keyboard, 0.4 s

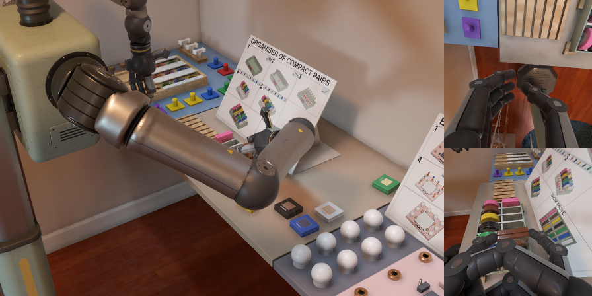R 65 912 1415, -36 52 77, 89 -6 46, 51, tips 0 -43 140, 23 -44 48, 0 25 149, -23 -45 45. L -260 853 1613, 0 100 0, 54 0 -84, 10, tips 0 15 145, 23 -13 147, 0 -13 147, -23 -13 146. Base. Camera 1020, -2 55 84, 100 3 0

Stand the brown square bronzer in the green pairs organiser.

R> a36 f1 w57 i1 e1 x15 L> x1
